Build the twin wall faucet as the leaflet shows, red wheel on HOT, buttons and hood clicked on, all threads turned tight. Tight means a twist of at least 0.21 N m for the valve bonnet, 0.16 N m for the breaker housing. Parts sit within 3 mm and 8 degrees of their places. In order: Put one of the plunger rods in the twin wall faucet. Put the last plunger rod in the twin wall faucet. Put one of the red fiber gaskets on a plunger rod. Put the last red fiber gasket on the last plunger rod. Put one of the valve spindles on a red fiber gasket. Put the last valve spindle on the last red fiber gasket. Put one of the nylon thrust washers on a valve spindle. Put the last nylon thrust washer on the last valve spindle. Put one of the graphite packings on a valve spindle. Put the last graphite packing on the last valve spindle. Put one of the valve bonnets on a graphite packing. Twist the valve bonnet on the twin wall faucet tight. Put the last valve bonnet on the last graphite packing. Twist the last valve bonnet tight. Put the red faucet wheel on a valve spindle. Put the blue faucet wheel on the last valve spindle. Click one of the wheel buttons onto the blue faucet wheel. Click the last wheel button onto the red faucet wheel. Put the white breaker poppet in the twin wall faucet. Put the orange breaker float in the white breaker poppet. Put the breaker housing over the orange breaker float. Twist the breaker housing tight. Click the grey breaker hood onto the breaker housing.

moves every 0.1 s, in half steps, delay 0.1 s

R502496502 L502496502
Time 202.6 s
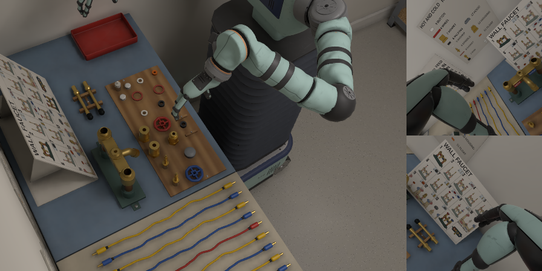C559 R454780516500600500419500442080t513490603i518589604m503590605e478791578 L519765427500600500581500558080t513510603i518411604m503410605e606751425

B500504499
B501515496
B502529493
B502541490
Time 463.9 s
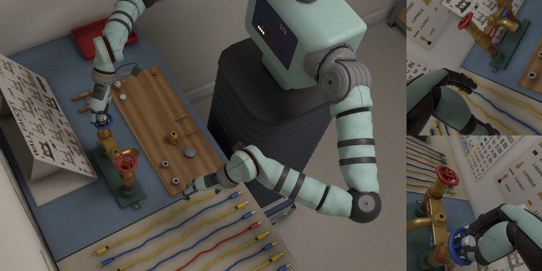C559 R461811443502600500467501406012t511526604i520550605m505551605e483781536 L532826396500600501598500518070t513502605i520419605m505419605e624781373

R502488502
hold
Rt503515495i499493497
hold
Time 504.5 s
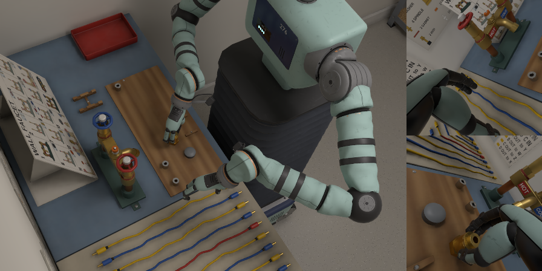C559 R512855458500600500451500413025t513520605i520557605m505558606e517820552 L532826396500600501598500518070t513502605i520419605m505419605e624781373

R500486502t501509498i499495499m500495498
R498472500
R493460495t500509498m500495499
R480448487t500510498
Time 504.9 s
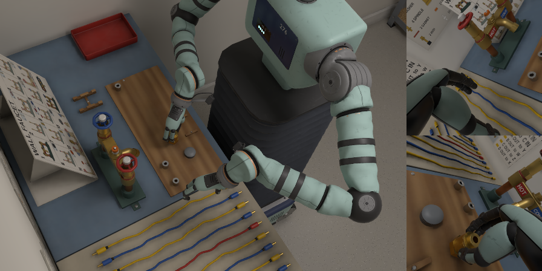C559 R511853458500600500451500413023t513521605i520556605m505557605e516820551 L532826396500600501598500518070t513502605i520419605m505419605e624781373

R463440476t500511497i499494498m500494498
R453434466t501512497m500493498
R445432461t501513497e453464450
R444432459
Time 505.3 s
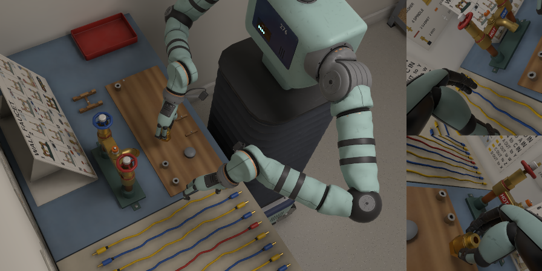C559 R504841452500600500451500413023t512521604i520556605m506557605e510816544 L532826396500600501598500518070t513502605i520419605m505419605e624781373

R443432461
R443430461
R443430461
R442434458
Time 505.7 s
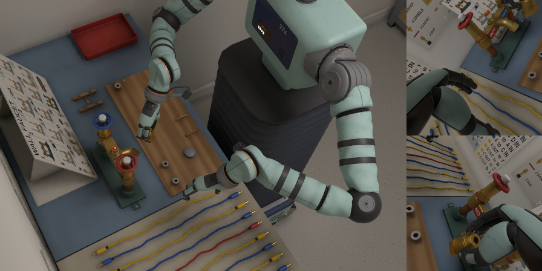C559 R491826442500600500451500413023t512521604i520556605m506557606e501806533 L532826396500600501598500518070t513502605i520419605m505419605e624781373

R438442456
R438454458
R445472463500500502500
R456486471
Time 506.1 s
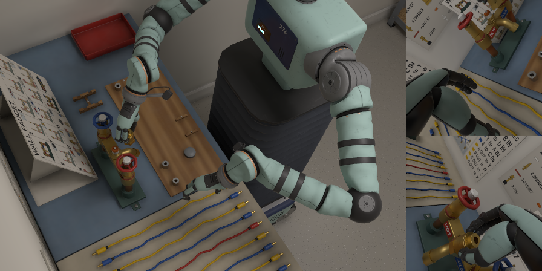C559 R477814432501600500451501413023t512521604i520556605m506557606e495795522 L532826396500600501598500518070t513502605i520419605m505419605e624781373

R471492481
R487496494
R496498501
hold
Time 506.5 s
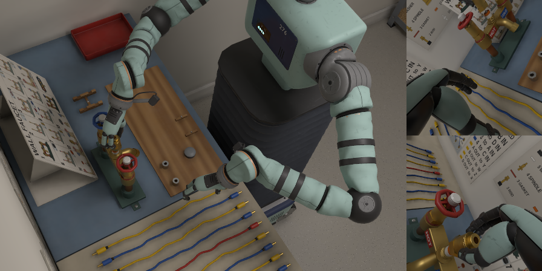C559 R471813427500600501451501413023t512521604i520556605m506557606e494790516 L532826396500600501598500518070t513502605i520419605m505419605e624781373

hold
R502502502502500502500
R502508500503500505500
R502516502503500507500
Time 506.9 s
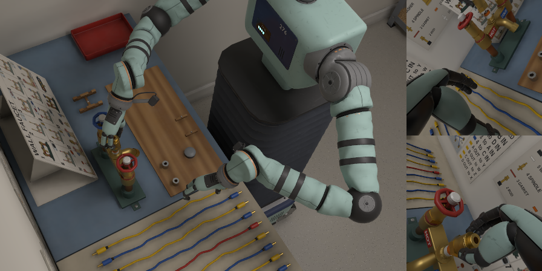C559 R470813427499600501451501413023t512521604i520556605m506557606e494790516 L532826396500600501598500518070t513502605i520419605m505419605e624781373

R502520502
R501524504
R503526505
R502524502
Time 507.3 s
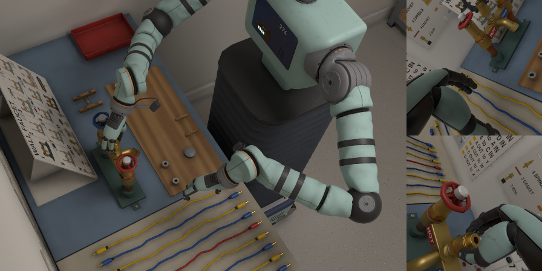C559 R470818426497600502451500413023t512521604i520556605m506557606e495792517 L532826396500600501598500518070t513502605i520419605m505419605e624781373

R502518502
R501508504
R502502502t502513497i500496500
hold
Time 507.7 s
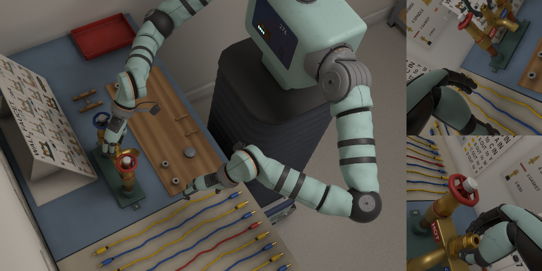C559 R470822427496600502451500413023t512520605i520555605m506556605e496794517 L532826396500600501598500518070t513502605i520419605m505419605e624781373

hold
R499498504497500495500t502516496i499495498m499493497
R499496506495508493500t502518495i499494498m499491497
R499496504495538495500
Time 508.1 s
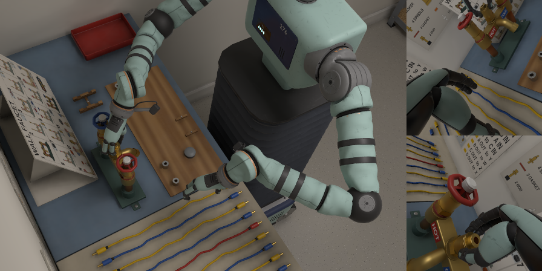C559 R470822427498600501450500413022t512521605i520555605m505556605e496794517 L532826396500600501598500518070t513502605i520419605m505419605e624781373

R501496504498570498500t502520494i499491498m500490496e516504474
R501496504500586500500t502522493m500490496e506482464
R502496502500590500500t502520493i498490497m500489495e514480452
R502496502500590500500t503519494i498491497
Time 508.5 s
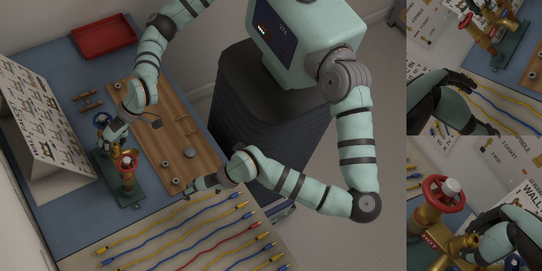C559 R470822427501600500413500450022t512522604i521555606m505557605e498794513 L532826396500600501598500518070t513502605i520419605m505419605e624781373

R502496502500590500500t502514496i499494498m500492497
R502496502500588500500t500505499i500498499m500497499e544470424
R504496503502582500500t499500500i500501500m500501500e527446431
R503496505502552502500t500499500i500501500m500501500
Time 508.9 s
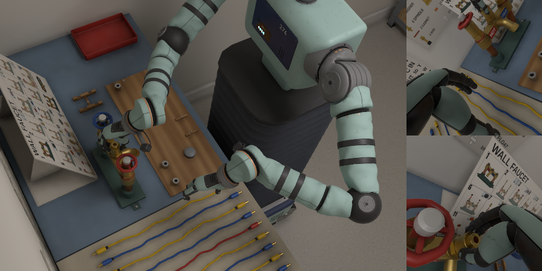C559 R470822427501600499401501515023t512521604i521556605m505558605e507791499 L532826396500600501598500518070t513502605i520419605m505419605e624781373

R501496504500510502500t501498500i500502500m500501500e493482493
R502496502500456502500t501498500i500502500m500502500e459500540
R501496504500412500500t500497500i500503500m500503500
R501498506500394498500t500498500
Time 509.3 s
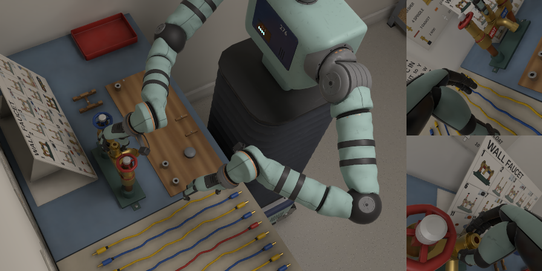C559 R470822426500600500400500506028t512519604i521559605m505560605e505786498 L532826396500600501598500518070t513502605i520419605m505419605e624781373

R501498506500390500500i500503500m500501500
R501498504500390500500i499502500
R502496502500388498500t500503500i499496500m500497500
R500496502498388498500t500505500i499494500m500495500
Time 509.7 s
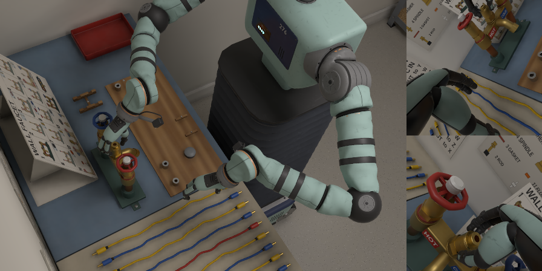C559 R471823427500600501428501431032t512517604i521562605m505562605e492787516 L532826396500600501598500518070t513502605i520419605m505419605e624781373

R500494502496398499500m500495500
R498492502496438499500t500502500i500499500m500499500
R498494502498486500500t501516496i499492498m500493497
R499496504500542498500t503531487i498485494m499486493
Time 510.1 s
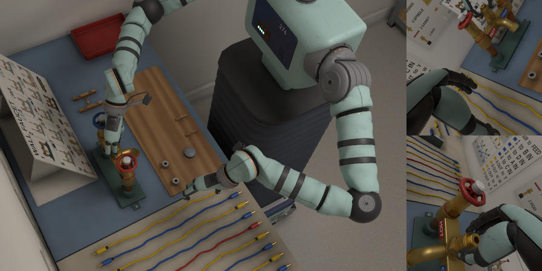C559 R470823427500600500478500402025t513520605i520557606m505558606e488784522 L532826396500600501598500518070t513502605i520419605m505419605e624781373

R502496502500586498500t504539481i497481493m499482492
R502496502498606500500t504535483i497482493m499483492
R500494502498610502500m500483493
R500494502500610502500t503531486i498482494m500484493
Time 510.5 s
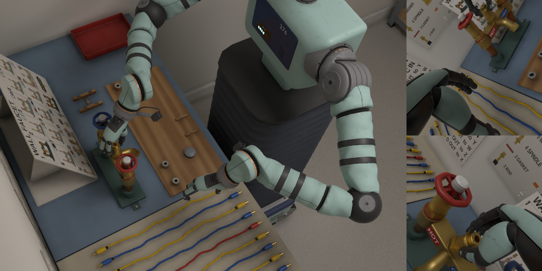C559 R470823427501600500424501435021t513523604i520556605m504557605e490785519 L532826396500600501598500518070t513502605i520419605m505419605e624781373

R500494502500610500500t502523492i499487497m500488496
R500494502500610500500t501508498i499496499m499496499
R502494502502602500500t501500500i499501500m499500500
R503496505502562502500t501500500i499502500m500502500e536470439
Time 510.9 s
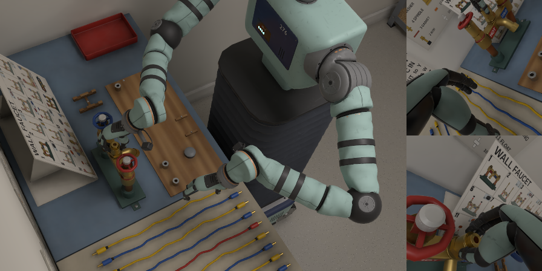C559 R470823427501600499401501513023t512521605i520556605m505557605e502787501 L532826396500600501598500518070t513502605i520419605m505419605e624781373

R503496505502512502500t501500500i500503500m500502500
R501496506502458500500t501499499i500502499m500502499
R501496506500414500500t500498499i500503499m500503499e441512576
R501498506500394500500i500502500m500502500
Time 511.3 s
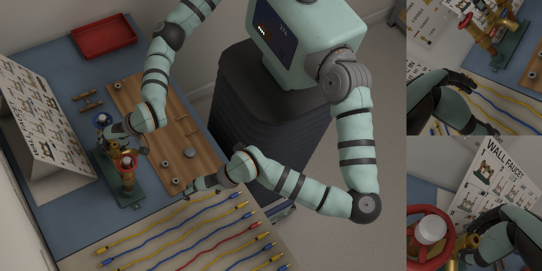C559 R470822427500600500400500507027t513520604i520559605m504560605e504785498 L532826396500600501598500518070t513502605i520419605m505419605e624781373

R501500504500388498500t500498500m500499500e446504585
R502498502500388498500
R502496502500390500500t500502500i500498500m501499500
R502496502498390500500t500504500i500496500m501496500
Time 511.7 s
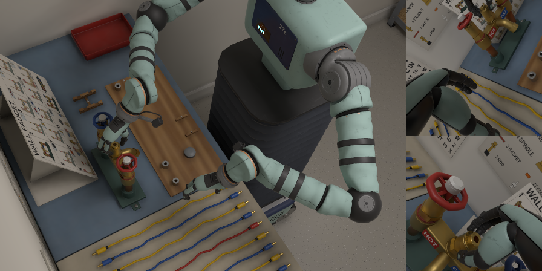C559 R470823427500600501428500430030t513518604i520561605m504560605e491786516 L532826396500600501598500518070t513502605i520419605m505419605e624782373

R502496502498396498500i500496500
R497494504496436497500t500503500i500496500m500496500
R498494502496478499500t500506499i500497499
R500496502498496500500t501524492i499490497m500490496
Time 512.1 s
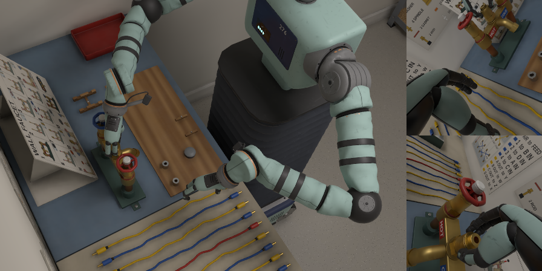C559 R470823427500600500479500402025t513520604i520557605m505558605e487783522 L532826396500600501598500518070t513502605i520419605m505419605e624781373

Rt504538482i498483493m499484492
R502496502500508500500t504540479i497481493m499482491
R502496502500546500500t504540478i497480492m499481490
R500496502500588498500t504539480m500481491
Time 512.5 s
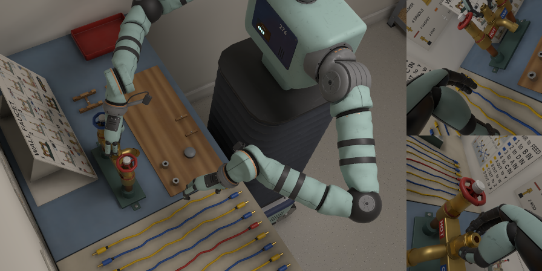C559 R470823427500600500473500404021t513523604i520555605m505557604e487783522 L532826396500600501598500518070t513502605i520419605m505419605e624781373

R500496502500606498500t504535483i497482493m500482492
R502496502500608500500t504531486i496485495m498484494
R502496502500610502500t504526490i496489497m497487495
R500496502500610502500t503518495i498492498m498491497
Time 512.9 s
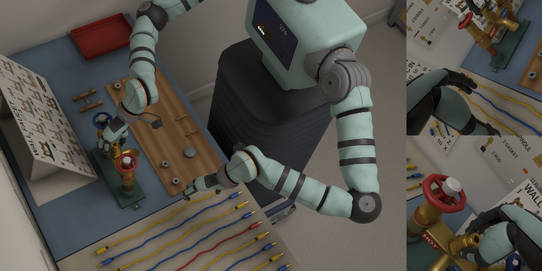C559 R470823427501600500412501452021t512523604i521555605m506557605e491785515 L532826396500600501598500518070t513502605i520419605m505419605e624781373

R499494504502610502500t500506499i500497499m501497499
R501496504502602500500t499500500i501500500m502501500
R503496505502562500500t499500500i501501500m502502500
R503496505502514502500t500500499i501502500m501502500
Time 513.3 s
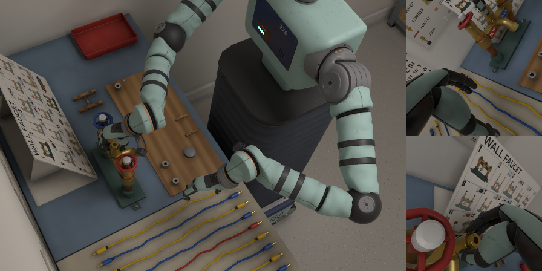C559 R470823427501600499404501526024t511520604i521556605m507558605e504784497 L532826396500600501598500518070t513502605i520419605m505419605e624781373

R501496504500458502500t501499499i500502499m501502499
R501498504500412500500t501497499i500504499m501503499e441512576
R503500507500392500500t500497500i500502500
R503498507500388500500m500500501
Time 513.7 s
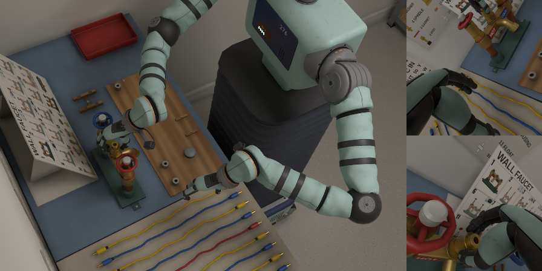C559 R470822427500600500401500486030t512518604i521559604m508561604e500786503 L532826396500600501598500518070t513502605i520419605m505419605e624781373

R502498502500390498500i499500501m499499501
R502498500500390498500t501502501i498499501m497499501
R502498502500388500500t501505500i499496500m498495500
R499494504498396500500t501505500i499495500
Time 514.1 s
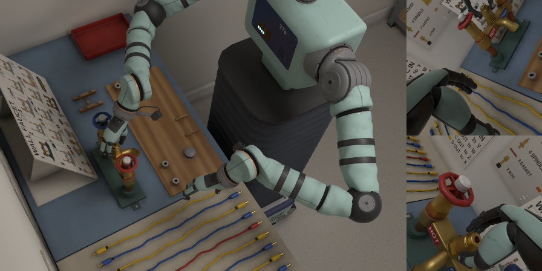C559 R471823427500600501444501417030t512517604i520559605m506561605e489784519 L532826396500600501598500518070t513502605i520419605m505419605e624781373

R497494504496436497500t500505500m500495500
R500494502496486497500t501506499i499497499m499497499
R502496502500542500500t502523493i498489497m499490496
R501498504500586500500t504536484i498482493m499484492
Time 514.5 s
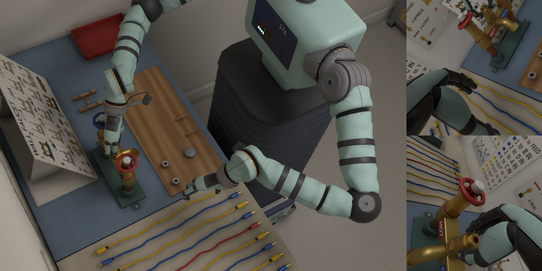C559 R470823427500600500473500404024t513520604i520556605m505557605e487782522 L532826396500600501598500518070t513502605i520419605m505419605e624781373

R502496502498606500500t503530488i498485495m500486494
R500496502498610500500t503530487i498484494m499485493
R500494502500610500500t503531486i497484494m499484493
R500494502500610500500t503524491i498488496m499488495
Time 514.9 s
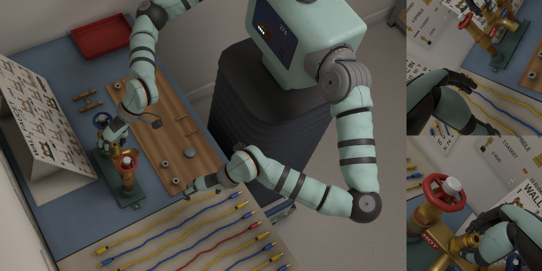C559 R470823427501600499412501452021t512522604i521555605m505557605e491784516 L532826396500600501598500518070t513502605i520419605m505419605e624781373

R500494502502610502500t501508498i499496499m501496499e562490405
R501494504502602502500t500499500i500501500m501501500
R503496505502562502500i500502500m501502500
R503496505502514500500t501499500i500503500m500502500
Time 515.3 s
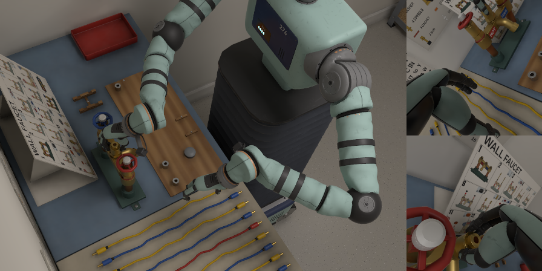C559 R470823427500600499403501526025t512520604i521556605m505558605e503783497 L532826396500600501598500518070t513502605i520419605m505419605e624781373

R501496504500458500500t501499500i500503500m500502500
R501496504500412500500t501497500i500503500m500503500e441512576
R503498507500394500500m500502500
R503500507500390500500t500499500m500500499
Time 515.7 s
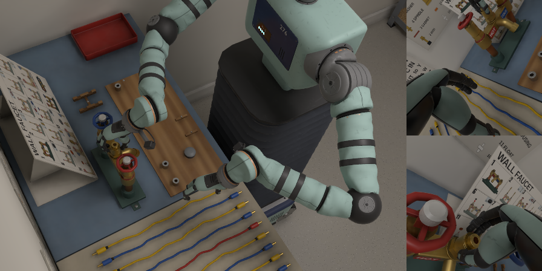C559 R470823427500600500401500486030t513518604i521560605m506561605e499784503 L532826396500600501598500518070t513502605i520419605m505419605e624781373

R502498502500388500500m500499500
R502496502500388498500t500503500i499498500m500497500
R502496502500390498500t500505500i499495500m500496500
R500496502498398500500m500495500
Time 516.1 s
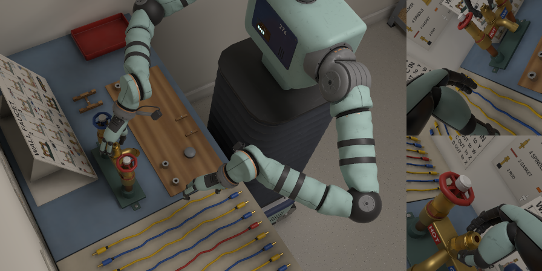C559 R471823427500600501444501417028t513519604i520560605m506560605e489783519 L532826396500600501598500518070t513502605i520419605m505419605e624781373

R498494502496436499500t500504500i500496500m500501500
R498494502496486497500t501515496i499494499m500493498
R502496502498542498500t503531487i498487495m499486494
R502496502500586500500t504540478i497481492m499481491
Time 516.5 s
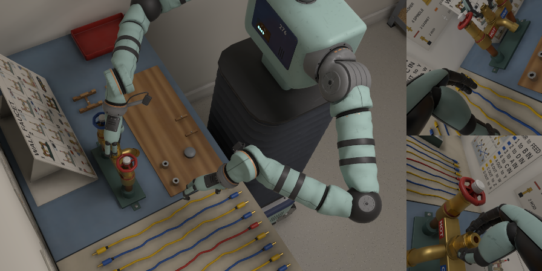C559 R470823427500600500472500404023t513521604i520556605m506557605e487781522 L532826396500600501598500518070t513502605i520419605m505419605e624781373

R502496502500604500500t504537481i498482493m499483492
R500494502500610500500t504536482i498481493m499481492
R500494502500612500500t503533484m499482492
R500494502500610502500t502525490i498487496m500487495
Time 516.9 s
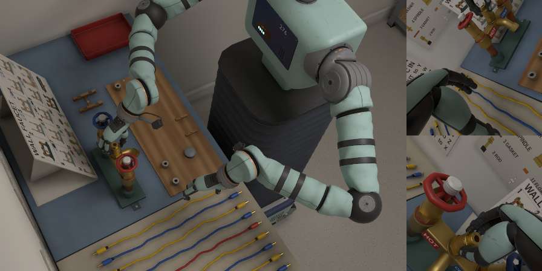C559 R470823427501600500412501452020t513523604i520556605m504557605e490783516 L532826396500600501598500518070t513502605i520419605m505419605e624781373

R500494502500610502500t501509498i499496499m501496499e561492406
R499494504502602502500t500500499i500501500m501501500
R501496504502562500500t501500500i500502500m500502500
R503496505502514500500t501500499i500503500m500503500
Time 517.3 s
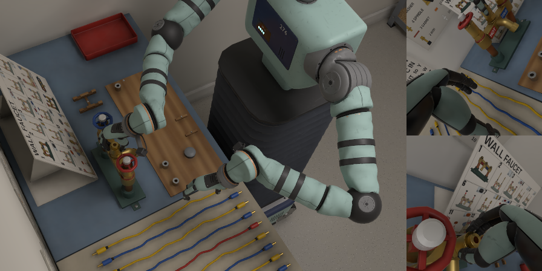C559 R470823427501600499403501526024t513521604i520557605m505558605e503782497 L532826396500600501598500518070t513502605i520419605m505419605e624781373

R501496504500458502500t501499500i500503500m500502500
R501496504500412502500t500498500i500503500m500503500
R501498506500394500500t500498500i500501500m500502500e435502589
R501498506500390498500m500499500
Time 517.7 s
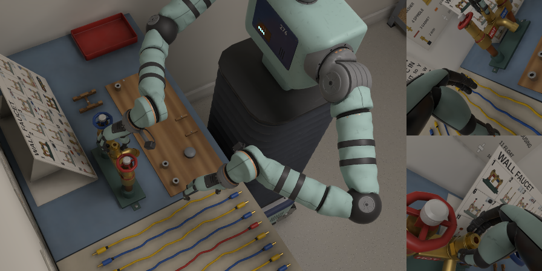C559 R470823427500600500401500486029t513519604i520560605m505562605e499784503 L532826396500600501598500518070t513502605i520419605m505419605e624781373

R503498505500390498500t500498500
R504498503500390500500t499502500i500498500
R502498502500388500500t499504500i500496500m500495500
R500496502498396498500i500496500
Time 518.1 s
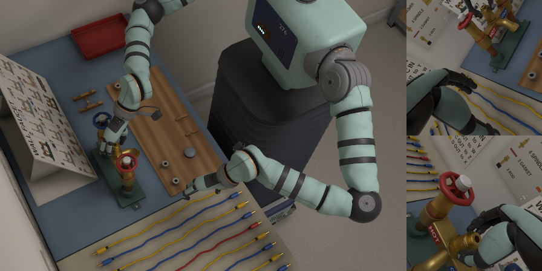C559 R471823427499600501444501417028t513519604i520559605m505560605e488782519 L532826396500600501598500518070t513502605i520419605m505419605e624781373

R498494502496436497500t500503500i500496500m500501500
R500494502496486499500t500507499m500497499
R501496504498542500500t502524492i498490497m500489496
R501498504500586498500t504537483i497483494m499482492
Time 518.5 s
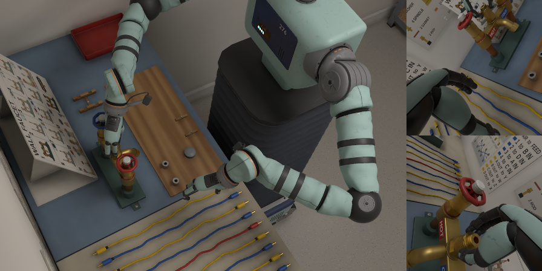C559 R470823427500600500473500404024t513521604i521556605m505558605e486780522 L532826396500600501598500518070t513502605i520419605m505419605e624781373

R500496502500606500500t504530487i498485495m499485494
R500496500500610500500t504531486i498484494m500484493
R500496502500610500500t503532485i497483494m501483493
R500496502500610502500t502525490i497487496m500487495
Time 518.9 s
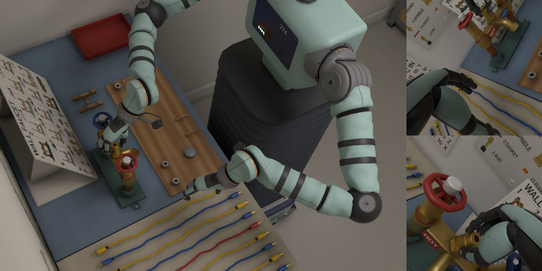C559 R470823427501600500412501452021t513523604i521556605m505557605e490782516 L532826396500600501598500518070t513502605i520419605m505419605e624781373

R500494502502610502500t501509498i499496499m499495499e559492406
R502494502502602500500t501500500i501501500m499501500
R501496504502562500500t500499500i501502500m500502500
R503496505502514502500i500503500
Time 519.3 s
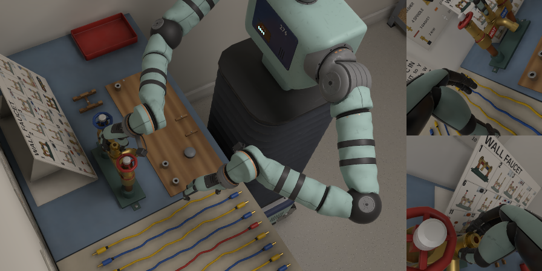C559 R470823427501600499403501526024t513521604i521557605m504559605e502781497 L532826396500600501598500518070t513502605i520419605m505419605e624781373

R501496504500458502500t500499500i500503500m500502500
R501498506500412500500t500498500i500503500m499503500
R501498506500394500500t500498499e438502587
R501498504500390500500m500499500
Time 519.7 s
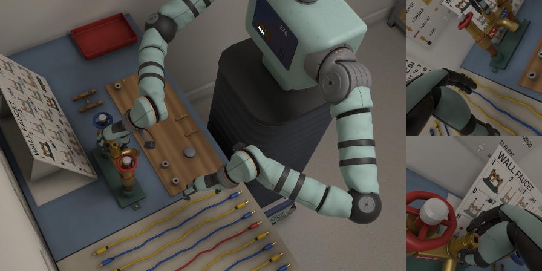C559 R470823427500600500401500486029t513519604i521560605m503561605e498783503 L532826396500600501598500518070t513502605i520419605m505419605e624781373

R504498503500388498500t500499500
R502498502500388498500t500501501i499497500m502498500
R502496502498390498500t500503501i499495500m502496500
R499494504498398500500t500504500m501496500
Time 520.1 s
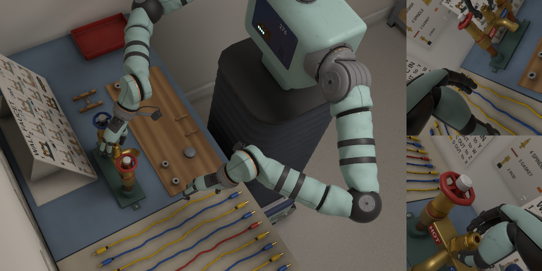C559 R471823427500600501445501417028t513518604i520559605m504560605e488781519 L532826396500600501598500518070t513502605i520419605m505419605e624781373

R497494504496436499500t500505500i500496500m501500500
R500494502t500508498i499496499m500496498
Rt502524492i498489497m500489496
Rt502530487i498486495m499486494
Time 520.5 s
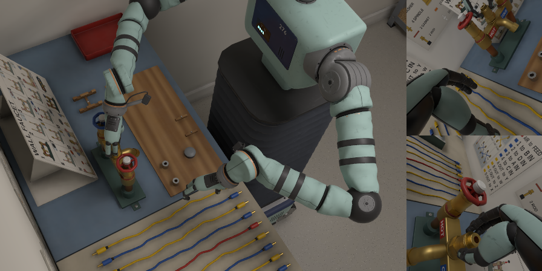C559 R470823427500600500480500402023t513521605i520556605m505558605e486780523 L532826396500600501598500518070t513502605i520419605m505419605e624781373

Rt502528489m499487495
Rt502529488i498485495m499486494
R500496502500524500500t503532486i498484495m500484494
R500496502500568500500i498484494
R500496502500600500500t502530487i498486495m500485494
